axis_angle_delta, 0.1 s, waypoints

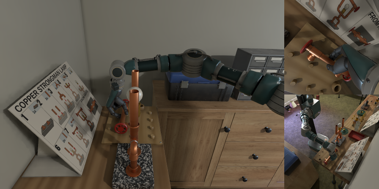R 597 -430 858, -54 4 -84, 84 -7 -54, 17, tips 16 30 124, 22 62 126, 6 62 125, -10 40 66, -22 39 59. Base. Camera 592 259 1327, -11 -88 -46, -99 11 3

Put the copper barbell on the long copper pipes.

position: 0.1 0.0 0.1; rotation: -0.54 -0.44 -0.72 0.2; gripper: 0.3; thumb: 0.0 1.2 -0.3; index: -0.1 -0.8 -0.4; middle: -0.1 -0.6 -0.3; ring: 0.0 0.0 -0.1; little: 0.1 0.1 0.0
base: 0.0 0.0 0.0
